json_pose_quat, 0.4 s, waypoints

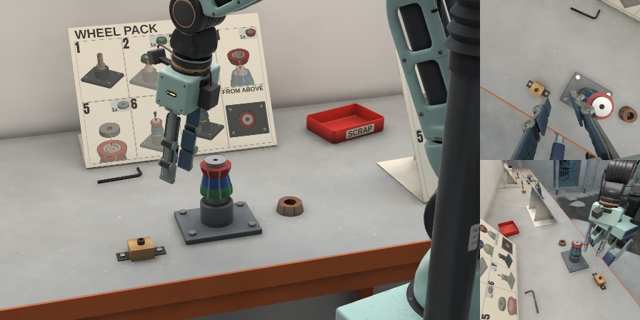R 483 227 150, 18 9 -98, 53 -85 2, 42. Camera -646 710 734, 80 -43 -43, -47 -88 -1
{"arm": {"position": [0.483, 0.227, 0.150], "rotation": [0.018, -0.956, -0.277, -0.098], "gripper": 0.042}}

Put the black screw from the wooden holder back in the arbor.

{"arm": {"position": [0.476, 0.267, 0.126], "rotation": [0.025, -0.825, -0.562, -0.051], "gripper": 0.028}}
